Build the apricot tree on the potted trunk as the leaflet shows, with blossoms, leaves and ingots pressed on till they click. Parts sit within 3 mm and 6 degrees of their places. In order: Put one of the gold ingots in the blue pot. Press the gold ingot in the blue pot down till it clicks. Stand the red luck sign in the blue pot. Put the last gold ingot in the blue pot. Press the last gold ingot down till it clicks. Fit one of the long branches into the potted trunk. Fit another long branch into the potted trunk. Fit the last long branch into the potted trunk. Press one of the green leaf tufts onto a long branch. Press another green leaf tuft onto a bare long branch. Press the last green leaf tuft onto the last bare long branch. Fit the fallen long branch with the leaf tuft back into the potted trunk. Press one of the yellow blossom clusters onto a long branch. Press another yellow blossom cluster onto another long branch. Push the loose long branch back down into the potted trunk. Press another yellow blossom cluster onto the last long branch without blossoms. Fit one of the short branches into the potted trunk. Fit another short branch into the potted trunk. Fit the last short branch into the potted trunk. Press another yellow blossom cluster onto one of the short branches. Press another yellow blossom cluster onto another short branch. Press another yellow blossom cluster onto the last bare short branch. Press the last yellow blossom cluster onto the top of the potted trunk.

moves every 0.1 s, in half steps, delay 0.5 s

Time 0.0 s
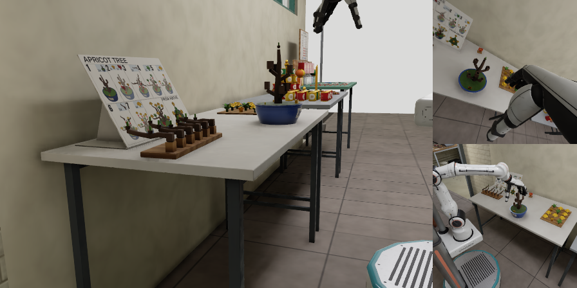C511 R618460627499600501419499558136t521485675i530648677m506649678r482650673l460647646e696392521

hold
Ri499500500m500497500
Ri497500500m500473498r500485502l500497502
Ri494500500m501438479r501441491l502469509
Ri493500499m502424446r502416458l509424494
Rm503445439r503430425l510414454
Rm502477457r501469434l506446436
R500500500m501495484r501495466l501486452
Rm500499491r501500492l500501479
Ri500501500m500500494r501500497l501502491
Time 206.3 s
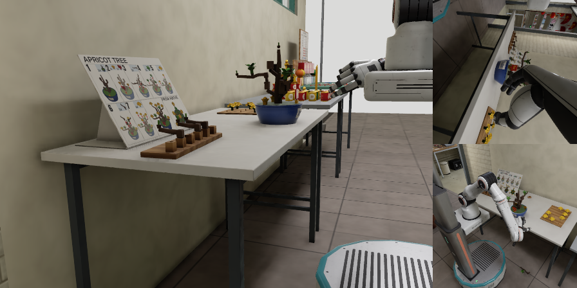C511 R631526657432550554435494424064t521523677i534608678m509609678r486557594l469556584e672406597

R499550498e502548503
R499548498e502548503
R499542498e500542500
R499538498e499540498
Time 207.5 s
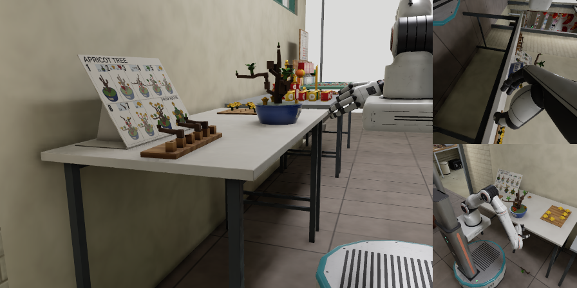C511 R631551657432550554435494424064t521523677i534608678m509609678r486557594l469556584e673431598

R499538498e499540498
R499540498e499540498
R499542498e500542500
R499540498e501542502
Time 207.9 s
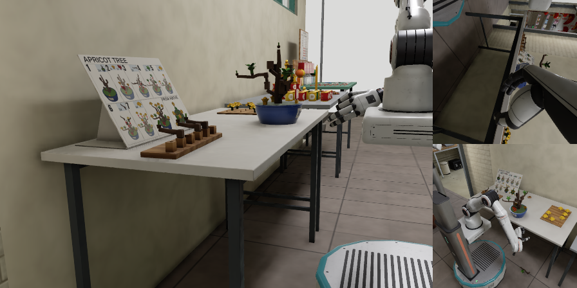C511 R631560657432550554435494424064t521523677i534608678m509609678r486557594l469556584e673440598

R499538498e500540500
R500540500e500540500
R500536500e500538500
R499538498e500538500
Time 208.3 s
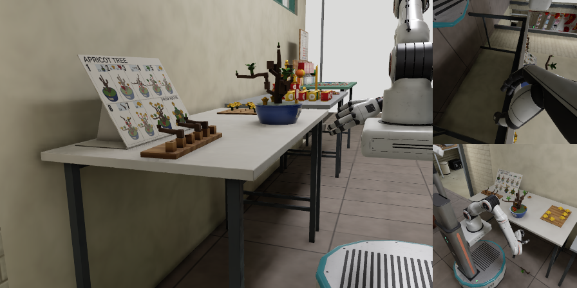C511 R631570657432550554435494424064t521523677i534608678m509609678r486557594l469556584e672450598

R499536498e499538498
R497536499e498538497
R500528500e497534495
R499520498e498524497
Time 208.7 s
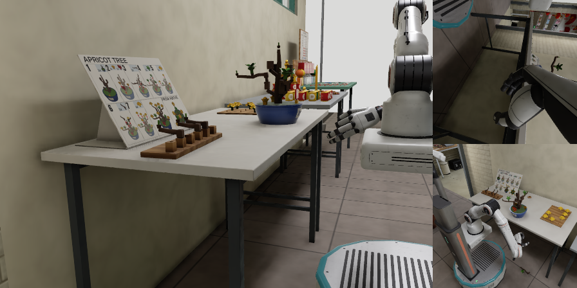C511 R631579657432550554435494424064t521523677i534608678m509609678r486557594l469556584e673458598

R499512498e499514498
hold
hold
hold
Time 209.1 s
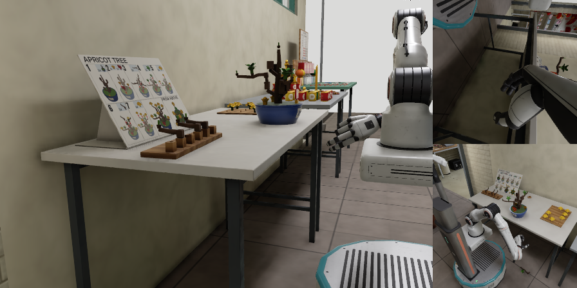C511 R631587657432550554435494424064t521523677i534608678m509609678r486557594l469556584e672467597

hold
hold
R500504500
R500512500e500512500
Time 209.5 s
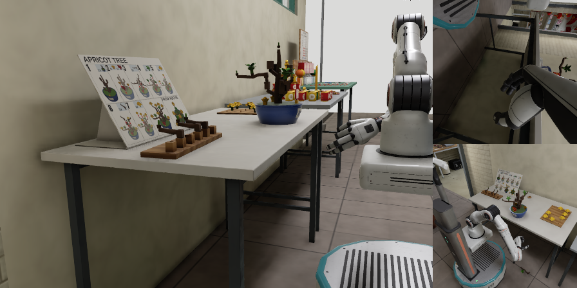C511 R631589657432550554435494424064t521523677i534608678m509609678r486557594l469556584e672468597

R499520498e499522498
R499530498e499530498
R499536498e500538500
R499544498e501544502
R499552498e503550505
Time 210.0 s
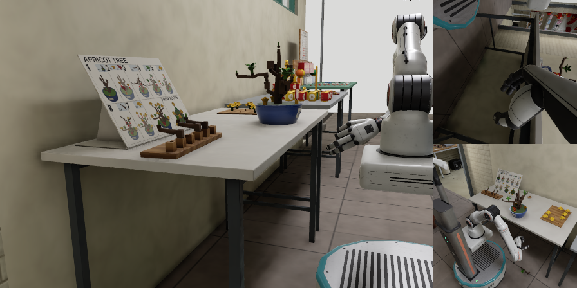C511 R631591657432550554435494424064t521523677i534608678m509609678r486557594l469556584e672469597

R500548500e502546503
R500540500e500540500
R499536498e499538498
R499540498e500540500
